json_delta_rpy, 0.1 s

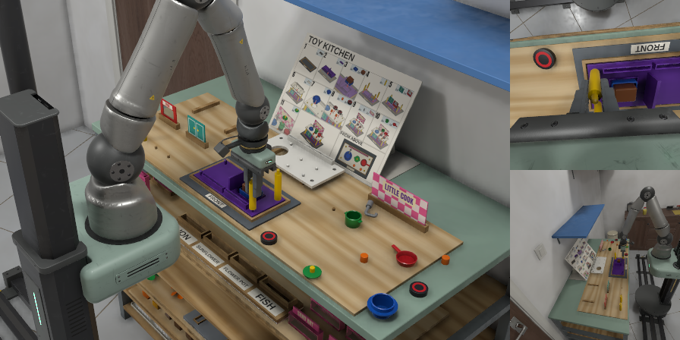R 374 -32 89, 0 0 -100, -1 100 0, 17. Base. Camera -540 -1154 1094, 53 65 -55, 77 -64 0

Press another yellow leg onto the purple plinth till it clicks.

{"arm": {"position": {"x": 0.1, "y": 0.1, "z": -4.8}, "grip": 0.00}}
